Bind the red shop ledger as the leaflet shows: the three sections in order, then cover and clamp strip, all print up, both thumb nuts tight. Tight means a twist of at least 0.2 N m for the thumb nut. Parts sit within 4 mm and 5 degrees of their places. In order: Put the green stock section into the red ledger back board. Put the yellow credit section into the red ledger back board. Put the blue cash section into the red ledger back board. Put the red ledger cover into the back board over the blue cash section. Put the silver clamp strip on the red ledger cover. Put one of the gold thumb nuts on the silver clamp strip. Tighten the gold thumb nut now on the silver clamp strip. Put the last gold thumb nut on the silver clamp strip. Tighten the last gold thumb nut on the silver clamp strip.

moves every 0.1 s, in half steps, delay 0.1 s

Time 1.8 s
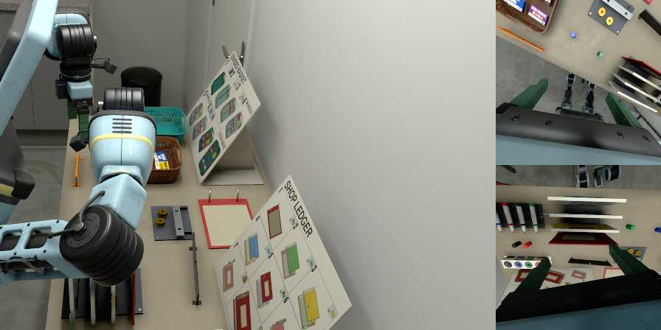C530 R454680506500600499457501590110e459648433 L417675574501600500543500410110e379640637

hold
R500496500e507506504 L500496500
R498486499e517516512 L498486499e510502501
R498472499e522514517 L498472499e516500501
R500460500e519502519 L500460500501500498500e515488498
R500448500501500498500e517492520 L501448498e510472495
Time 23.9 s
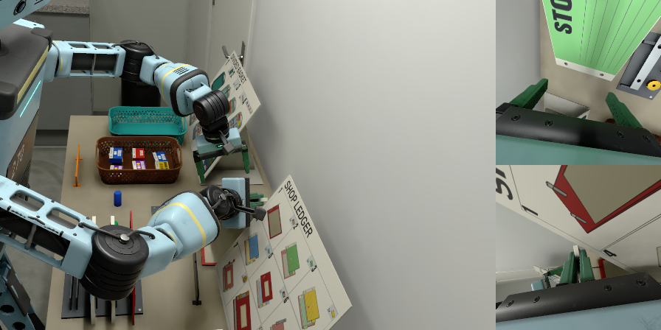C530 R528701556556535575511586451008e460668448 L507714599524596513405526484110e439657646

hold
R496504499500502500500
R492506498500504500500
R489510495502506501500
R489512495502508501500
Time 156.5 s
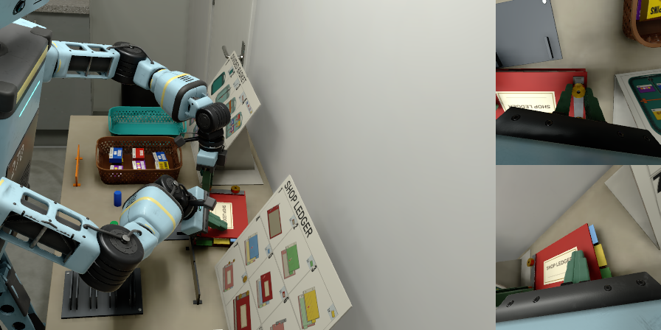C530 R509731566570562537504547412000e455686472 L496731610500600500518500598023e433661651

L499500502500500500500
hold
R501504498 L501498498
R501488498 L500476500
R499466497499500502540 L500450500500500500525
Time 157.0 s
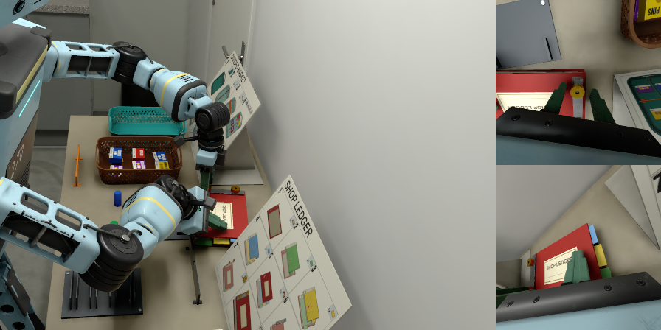C530 R509731566570562536504547412000e455685471 L496731610500600500518500598045e432661652

R493442496500500500540 L491430501e493464515
R483432493500500500540 L476422503e487460521
R468420488500500500540 L463414505
R454414486499500502538 L450414507
R451414483 L448414507
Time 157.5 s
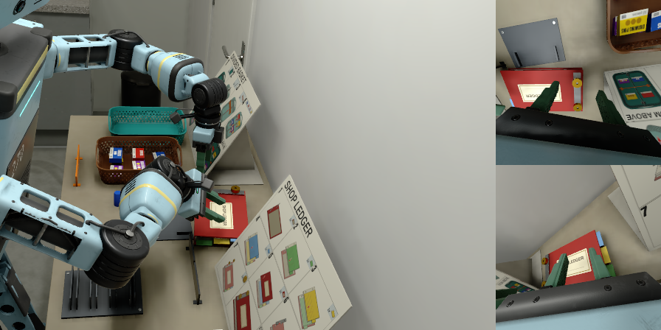C530 R504713564570562536504547412054e459678466 L490710611501600500518500598070e427651659

R455422484 L452424506
R468444488 L465444504
R481466494 L480466504
R492486498 L491486501
hold
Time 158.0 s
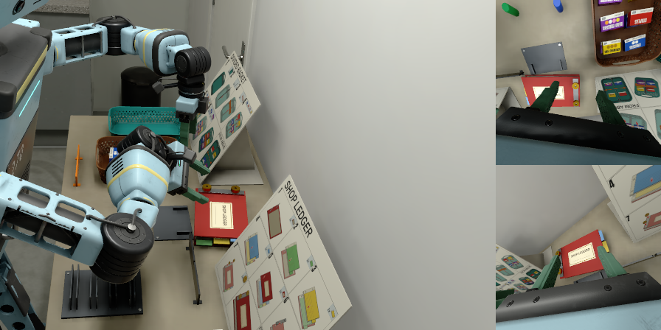C530 R495697560569562536504547412070e461673464 L480694612501600500518500598070e422646663

R500500500
hold
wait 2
L500502500
R499502502
hold
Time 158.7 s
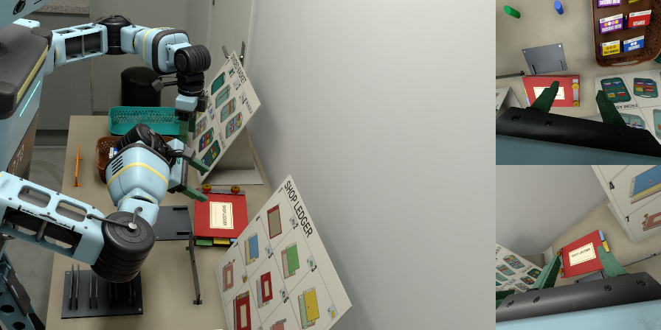C530 R494697561569562536504547412070e461673464 L480694612500600500518500598070e422646663

R500502500
hold
hold
hold
hold
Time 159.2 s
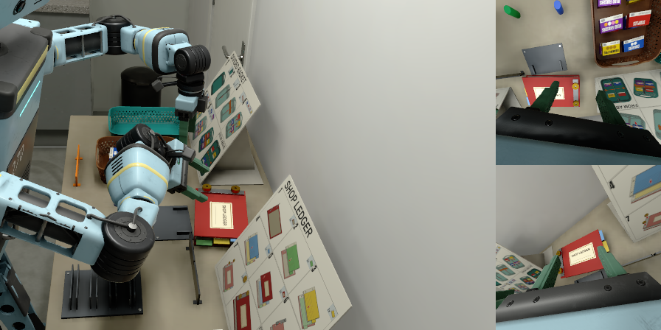C530 R495697561569562536504547412070e461673464 L480694612500600500518500598070e422646663

hold
hold
hold
hold
hold
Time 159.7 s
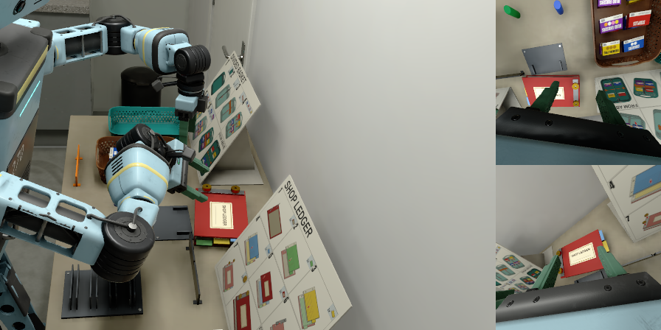C530 R495697561569562536504547412070e461673464 L480694612500600500518500598070e422646663

done
